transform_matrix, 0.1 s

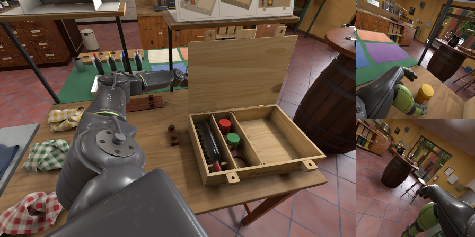R 404 -442 228, 41 4 -91, 90 11 41, 96, tips 15 -12 123, 21 106 124, 4 106 125, -13 107 122, -28 104 102. L 602 511 81, 52 -66 -54, -78 -62 0, 73, tips 15 -2 125, 23 -90 126, 7 -90 125, -10 -40 66, -21 -39 59. Base. Head 55 45. Camera 67 67 537, 41 58 -71, 82 -58 0
right matrix: -0.115 0.904 0.411 0.404 0.993 0.108 0.040 -0.442 -0.008 0.413 -0.911 0.228; gripper: 0.096; thumb: 0.015 -0.012 0.123; index: 0.021 0.106 0.124; middle: 0.004 0.106 0.125; ring: -0.013 0.107 0.122; little: -0.028 0.104 0.102
left matrix: 0.338 -0.781 0.525 0.602 -0.424 -0.624 -0.656 0.511 0.840 0.000 -0.542 0.081; gripper: 0.073; thumb: 0.015 -0.002 0.125; index: 0.023 -0.090 0.126; middle: 0.007 -0.090 0.125; ring: -0.010 -0.040 0.066; little: -0.021 -0.039 0.059
base: 0.000 0.000 0.000
head: 0.958 0.786

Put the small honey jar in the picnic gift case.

right matrix: -0.115 0.904 0.412 0.404 0.993 0.108 0.040 -0.442 -0.008 0.414 -0.910 0.228
left matrix: 0.338 -0.780 0.526 0.612 -0.423 -0.625 -0.656 0.502 0.840 -0.001 -0.542 0.073; gripper: 0.065; thumb: 0.015 -0.010 0.125; index: 0.023 -0.086 0.126; middle: 0.007 -0.085 0.124; ring: -0.010 -0.040 0.064; little: -0.021 -0.039 0.058
